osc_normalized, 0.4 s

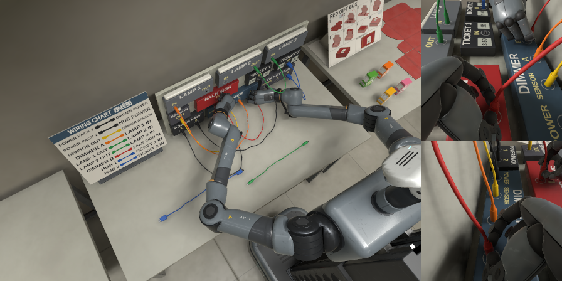R 739 -93 44, 79 6 -62, 10 97 23, 0, tips 16 34 108, 25 55 109, 6 45 63, -14 43 56. L 734 98 152, 78 -1 -62, -15 97 -21, 0, tips 16 -34 108, 25 -55 109, 6 -45 64, -14 -43 57. Base. Camera 122 504 1279, 37 -22 -90, -50 -86 0

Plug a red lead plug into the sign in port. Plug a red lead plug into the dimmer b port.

[0.002, -0.001, 0.004, 0.000, 0.000, 0.000, 1.00, 0.000, 0.000, 0.000, 0.000, 0.000, 0.000, 0.000, 0.000, 0.000, 0.000, 0.000, 0.000, 0.003, 0.004, 0.002, 0.000, 0.000, 0.000, 1.00, 0.000, 0.000, 0.000, 0.000, 0.000, 0.000, 0.000, 0.000, 0.000, 0.000, 0.000, 0.000, 0.000, 0.000, 0.000]
